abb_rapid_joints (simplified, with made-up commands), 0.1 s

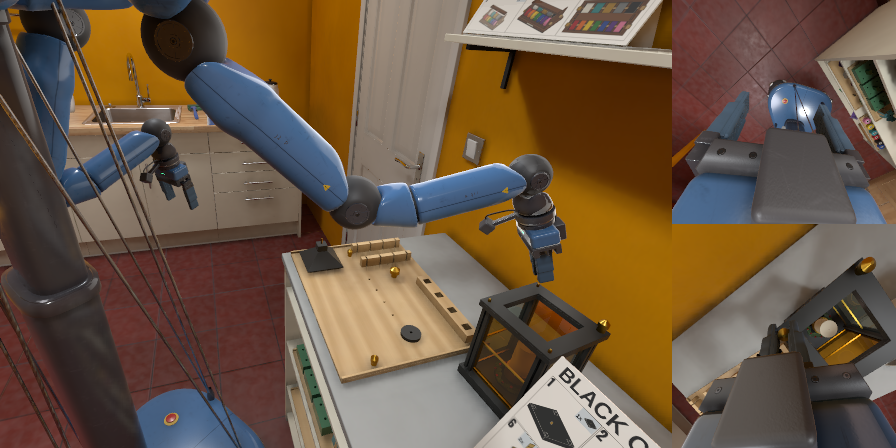R joints 50 41 67 -4 -85 9, 500 -735 245, 20 -35 -91, -86 -51 0, 16. L joints 6 -27 138 0 -99 0, 303 239 157, 21 2 -98, 10 -99 0, 94. Torso joints 831. Base. Camera -267 -736 671, 72 50 -48, 59 -80 6
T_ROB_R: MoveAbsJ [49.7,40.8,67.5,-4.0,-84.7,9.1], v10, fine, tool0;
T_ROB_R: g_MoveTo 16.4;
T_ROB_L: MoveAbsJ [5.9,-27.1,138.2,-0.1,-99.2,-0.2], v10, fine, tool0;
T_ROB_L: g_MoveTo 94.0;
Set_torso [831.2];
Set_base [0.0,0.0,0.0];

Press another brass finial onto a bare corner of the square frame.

T_ROB_R: MoveAbsJ [49.7,40.7,67.5,-4.0,-84.5,9.2], v10, fine, tool0;
T_ROB_R: g_MoveTo 0.0;
Set_base [0.0,0.1,0.0];
